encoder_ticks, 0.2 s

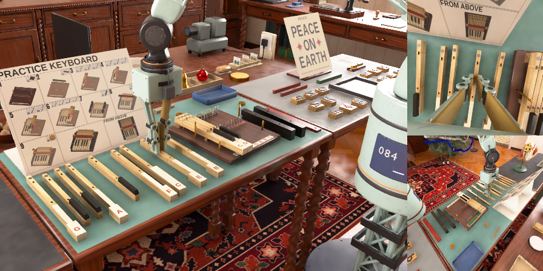R joints 40 49 105 0 25 49, 611 -497 38, 0 0 -100, -100 -1 0, 11. Torso joints 166. Base. Camera 1239 386 624, -60 -66 -45, -75 66 3
2508,2611,3247,2045,2333,2610,11,166,0,0,2048

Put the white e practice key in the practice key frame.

2510,2598,3251,2045,2341,2608,0,166,0,0,2048
